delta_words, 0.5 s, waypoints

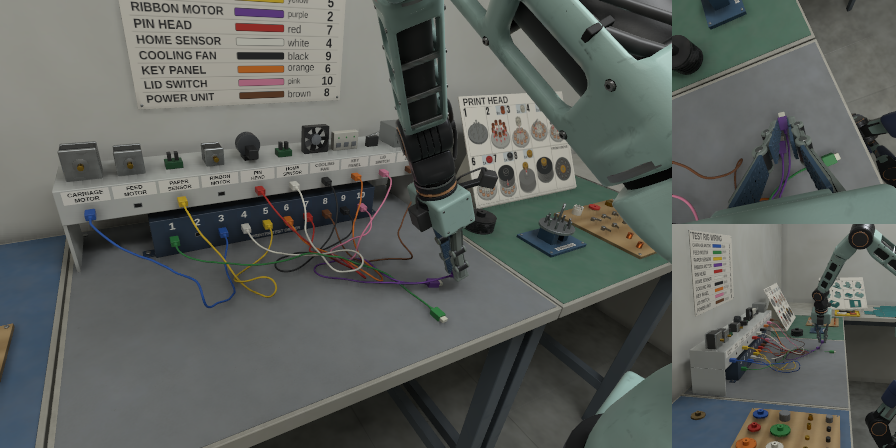R 245 411 601, 39 91 15, 36 0 -93, 15. Base. Camera 1263, 3 49 87, 100 -6 0

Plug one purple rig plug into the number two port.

R left 111 up 77 near 84 ccw 24 close 15 B500500500
